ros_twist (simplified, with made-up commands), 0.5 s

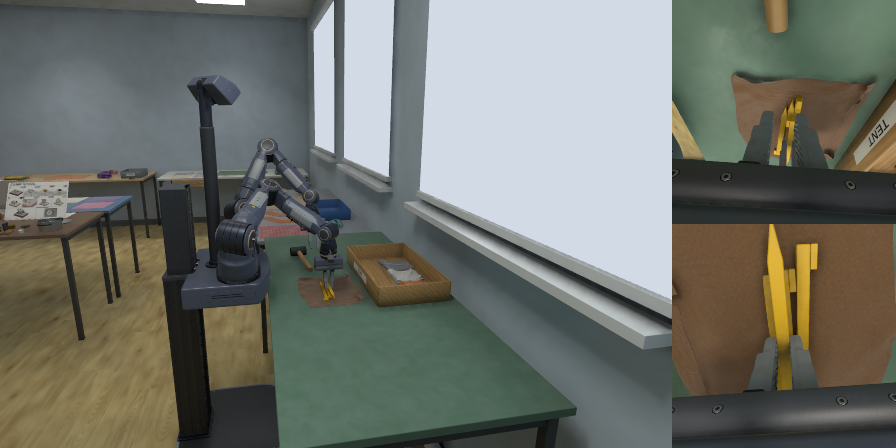R 409 -72 36, 0 0 -100, -100 -3 0, 11. L 382 137 140, 0 -39 -92, 100 1 0, 20. Base. Camera 144 -1588 688, 19 95 -25, 98 -19 0

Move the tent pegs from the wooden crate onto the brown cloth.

right_twist: {linear: {x: 0.080, y: 0.010, z: 0.088}, angular: {x: 0.00, y: 0.02, z: -0.02}}
right_gripper: {position: 0.007}
left_twist: {linear: {x: 0.000, y: 0.000, z: 0.000}, angular: {x: 0.00, y: 0.00, z: 0.00}}
left_gripper: {position: 0.020}
cmd_vel: {linear: {x: 0.000, y: 0.000}, angular: {z: 0.000}}
